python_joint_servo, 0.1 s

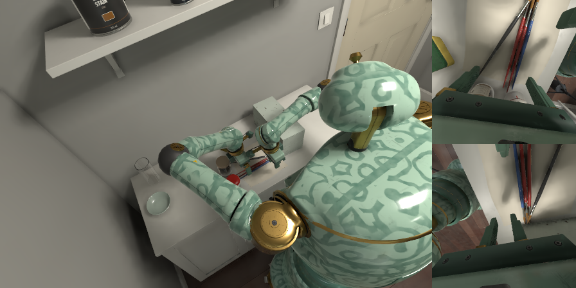R joints 82 11 -94 107 113 -118 50, 366 -13 64, -1 -13 -99, 100 -7 0, 28. L joints 109 23 -127 103 110 -57 -4, 454 92 48, 0 -13 -99, -100 6 -1, 100. Torso joints 302. Base. Camera -72 360 936, 61 -20 -77, -52 -84 -19
right.servo_j([1.427, 0.198, -1.636, 1.862, 1.978, -2.053, 0.874])
right.gripper.move(0.028)
left.servo_j([1.897, 0.409, -2.218, 1.800, 1.922, -0.990, -0.074])
left.gripper.move(0.100)
torso.move(0.302)
base.move(0.000, 0.000, 0.000)

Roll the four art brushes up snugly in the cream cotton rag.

right.servo_j([1.378, 0.200, -1.635, 1.847, 1.919, -2.043, 0.853])
left.servo_j([1.898, 0.409, -2.218, 1.801, 1.921, -0.990, -0.072])
